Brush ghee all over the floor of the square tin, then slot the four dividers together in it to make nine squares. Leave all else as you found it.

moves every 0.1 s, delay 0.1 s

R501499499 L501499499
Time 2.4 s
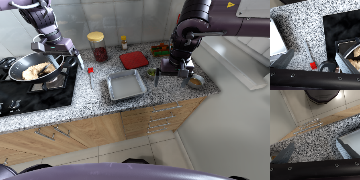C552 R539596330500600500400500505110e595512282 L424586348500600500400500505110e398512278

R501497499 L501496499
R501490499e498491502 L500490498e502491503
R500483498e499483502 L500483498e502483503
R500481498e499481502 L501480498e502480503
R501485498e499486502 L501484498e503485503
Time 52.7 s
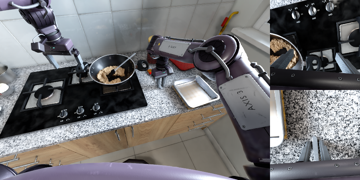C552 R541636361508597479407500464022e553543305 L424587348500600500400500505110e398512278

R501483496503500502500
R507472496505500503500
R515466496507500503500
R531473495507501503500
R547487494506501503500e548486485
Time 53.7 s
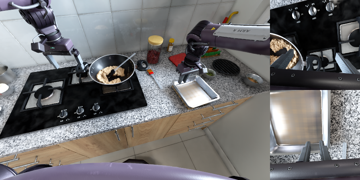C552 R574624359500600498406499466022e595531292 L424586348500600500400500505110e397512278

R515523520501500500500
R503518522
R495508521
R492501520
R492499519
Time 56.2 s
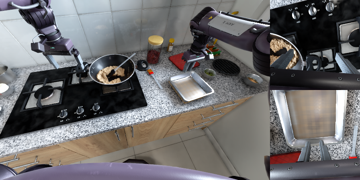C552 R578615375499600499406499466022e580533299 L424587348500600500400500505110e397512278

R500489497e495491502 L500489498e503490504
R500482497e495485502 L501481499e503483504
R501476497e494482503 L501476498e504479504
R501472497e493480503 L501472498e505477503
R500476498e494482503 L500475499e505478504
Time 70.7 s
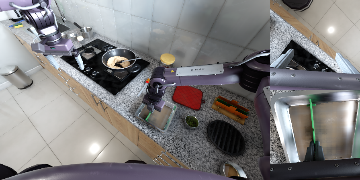C552 R525655327500600500585500447002e584549300 L424587348500600500400500505110e398512278

hold
hold
R501497499
R501489499
R501479499
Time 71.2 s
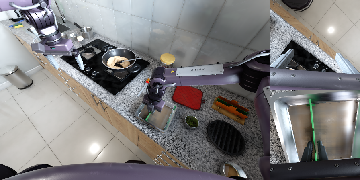C552 R525654327500600500585500447013e584549300 L424587348500600500400500505110e398512278

R505468500500499500500
R512461499500496500500
R528469500500491500500e522478486
R544483501500486500500
R556493502500482500500
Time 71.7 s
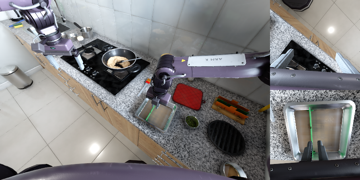C552 R531639327500600501588500453013e592539296 L424587348500600500400500505110e398512278

R561499503500480500500
R563501503500480500500
R563500502500480499500e527496473
R562500502500479499500
R561500503500479500500e523505474
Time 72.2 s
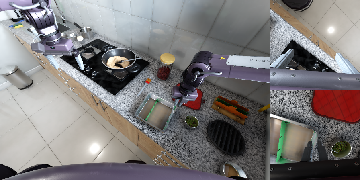C552 R567637330500600501600500492013e613536277 L424586348500600500400500505110e397512278

R563500503500480500500e520509476
R563500502500479499500e515507480
R562500502500479499500e512508483
R562500503500479500500e509508487
R562500503500479499500e506507491
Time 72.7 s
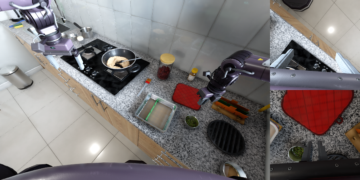C552 R598638332500600500596500527013e621540267 L424587348500600500400500505110e397512278

R561500502500479499500e503507496
R561500502500479499500
R561499503500479499500
R557499503500480500500e494505513
R551499503501482500500
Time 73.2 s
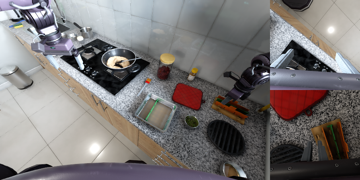C552 R636638334500600500576500565013e623543266 L424586348500600500400500505110e397512278

R539500501501487499500
R526499501500491499500
R512498499500495499500
R502498499
hold
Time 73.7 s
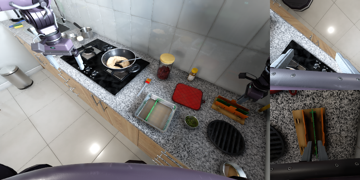C552 R652639335500600500563500578013e620545270 L424586348500600500400500505110e397512278

hold
hold
hold
R498499499
R497498498
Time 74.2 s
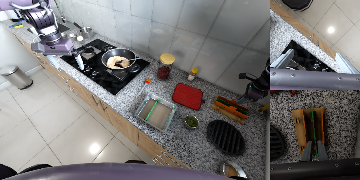C552 R652638335500600500563500578013e620545270 L424586348500600500400500505110e397512278

R497498498
hold
hold
hold
R499507499
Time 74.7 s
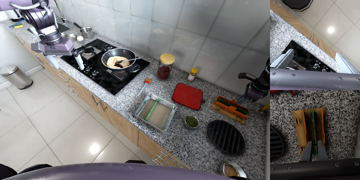C552 R652638335500600501563499578013e620545270 L424586348500600500400500505110e397512278

R498516500499500500500
R498523500e492519513
R498526500
R499525498
R499518498
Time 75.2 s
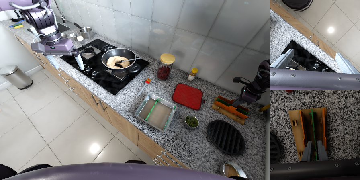C552 R651648335500600499563501578013e618551273 L424587348500600500400500505110e397512278

R499509498
hold
hold
hold
hold
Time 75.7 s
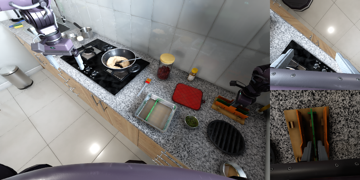C552 R651654336500600500563500578013e617554275 L424586348500600500400500505110e397512278

hold
R499498498500500500487
hold
hold
hold
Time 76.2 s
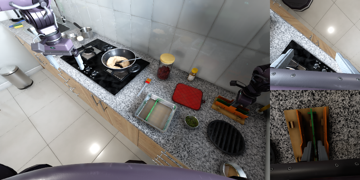C552 R651653335500600499563500578013e617554274 L424587348500600500400500505110e397512278

hold
hold
R499494498
R499484498
R496473498500499500500
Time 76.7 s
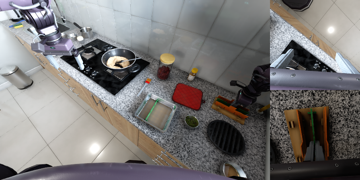C552 R651653335500600499563500578002e618553274 L424587348500600500400500505110e397512278

R492463498500497500500
R481465496500493500500
R465479494500486500500
R451491494500479500500
R441498493500475500500
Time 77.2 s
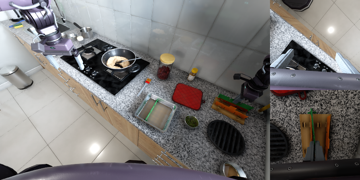C552 R643638334500600500553500585002e622545266 L424586348500600500400500505110e397512278

R437500493500474500500
R436501493499474501500e498495503
R436501492499473501500e495494509
R437501492500473501500e493494512
R437501492500473501500
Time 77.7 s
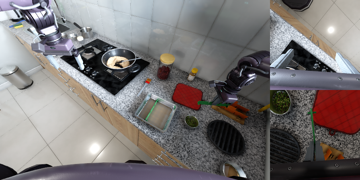C552 R606638331500600500500500600002e623542264 L424587348500600500400500505110e397512278

R437501492500473500500
R437501493500474500500
R437502492500474501500
R437501492500473501500
R438501492500473500500e470494534
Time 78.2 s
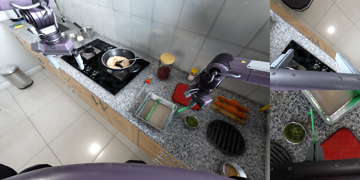C552 R575639327500600500455500589002e617540274 L424586348500600500400500505110e398511278

R439501493500474500500e467494534
R443501493500476501500e465497531
R453501494500480501500
R467500495500485501500
R481500496500491501500
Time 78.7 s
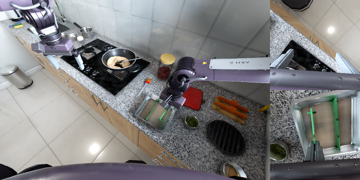C552 R542640323500600500418500557002e599537291 L424587348500600500400500505110e398512278

hold
R500499499500500500500
hold
hold
hold
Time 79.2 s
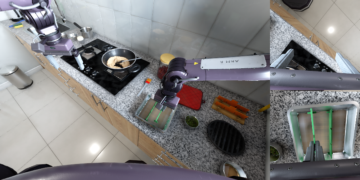C552 R538640323500600500415500553002e597537292 L424587348500600500400500505110e398512278

R501500499
R503500499
hold
hold
R501499499
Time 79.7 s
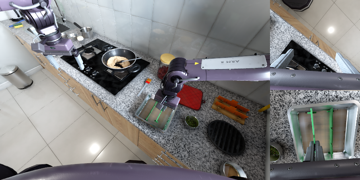C552 R539641323500600500415500553002e598537292 L424587348500600500400500505110e398512278

hold
R501500499
R501507499
R501516500
R500522500501500500500
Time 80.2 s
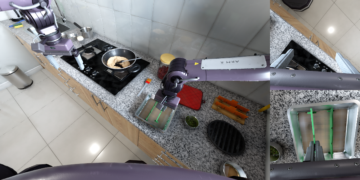C552 R539642323500600500415500553002e597538292 L424587348500600500400500505110e398512278

R500524499
R501522498
R500517499
R501509499
R501503498
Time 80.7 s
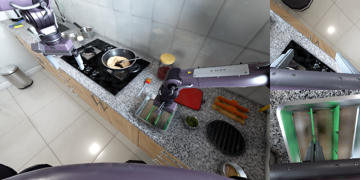C552 R539654323500600500415500553002e595545295 L424587348500600500400500505110e398512278

hold
hold
R500499499500500500511
hold
hold
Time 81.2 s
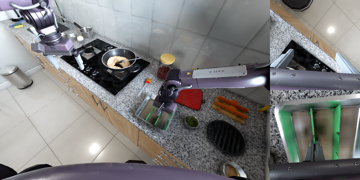C552 R539654323500600500415500553002e595545295 L424587348500600500400500505110e398512278

hold
hold
hold
R501495499
R501486499
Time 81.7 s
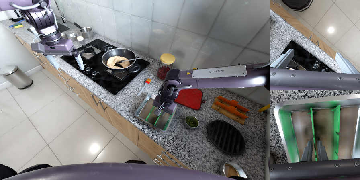C552 R539654323500600500415500553013e595545295 L424587348500600500400500505110e398512278

R503475499500501500500
R506465499500503500500
R516464499500507500500
R533475500500514500500
R547487502500520500500
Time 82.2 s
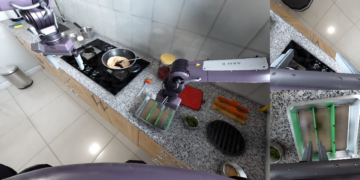C552 R543640324500600500418500557013e601538290 L424587348500600500400500505110e398512278

R556495503500524500500e530500472
R560500503500526500500e528503471
R560501502500527500500e525506471
R560500502500527500500e521508473
R559500503500527500500e517507476
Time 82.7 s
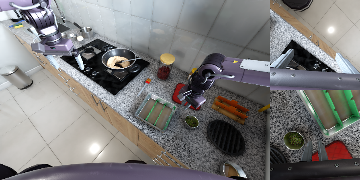C552 R572637326500600500452500588013e617539274 L424587348500600500400500505110e397512278

R559501502500527500500
R559500502500526499500
R560500503500526499500
R560500503500527499500
R559500503500527500500
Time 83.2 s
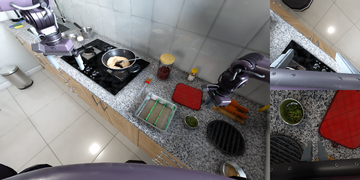C552 R609638328500600500507500600013e625544260 L424587348500600500400500505110e397512279

R559499503500526500500
R557499502500526499500e497500507
R553500502500525499500
R545499502501520499500
R532499501501514499500
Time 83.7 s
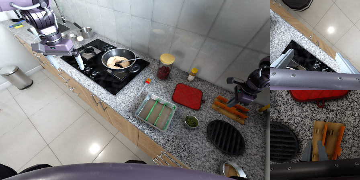C552 R640638330499600500553501585013e625545262 L424587348500600500400500505110e397512279

R519499501500509499500
R507499500500504499500
hold
hold
hold
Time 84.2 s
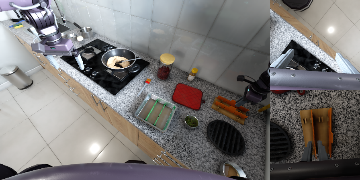C552 R647639331500600500563500578013e624546263 L424587348500600500400500505110e397512278

hold
hold
R498498499
R497498498
hold
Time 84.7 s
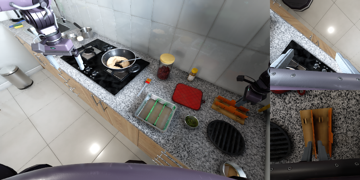C552 R647638331500600500563500578013e624545263 L424587348500600500400500505110e397512278

hold
R499499499
R499500499
R499508498
R499518497500500501500
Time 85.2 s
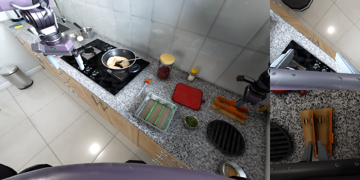C552 R647639331500600500563500578013e624546263 L424587348500600500400500505110e397512278

R499522497
R499521499
R499513499
hold
hold
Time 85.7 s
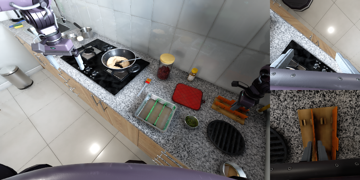C552 R647649330499600500563501578013e623550265 L424587348500600500400500505110e397512278

hold
hold
R499499499
R499499499500500500487
hold
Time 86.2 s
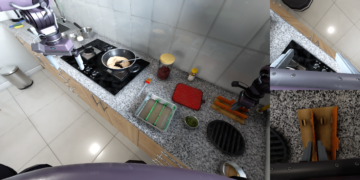C552 R647649330499600500563500578013e623550265 L424587348500600500400500505110e397512278

hold
hold
hold
hold
R499495499
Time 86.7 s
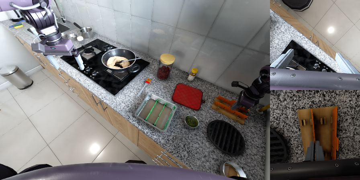C552 R647649330499600500563501578002e623550265 L424587348500600500400500505110e397512278

R499485499
R497474499
R493464498
R483465496
R467476496500499500500
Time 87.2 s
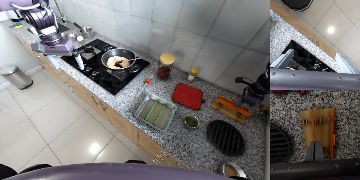C552 R646639330499600500563500578002e624546262 L424587348500600500400500505110e397512278

R454488495
R444495495499498500500e501496496
R438498495e499495501
R437499495500498500500e497496506
R437499494500498500500
